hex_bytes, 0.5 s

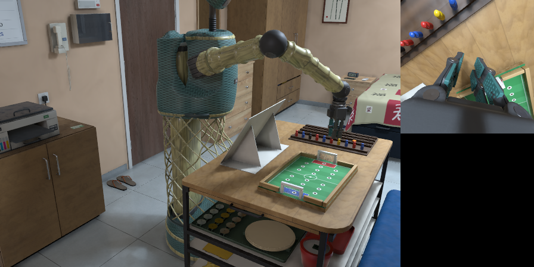R 684 631 1709, -1 100 -1, 11 -1 -99, 27. Base. Camera 749, 0 34 94, 100 1 0

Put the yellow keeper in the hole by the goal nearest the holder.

A0C57085980480F376C35800800800
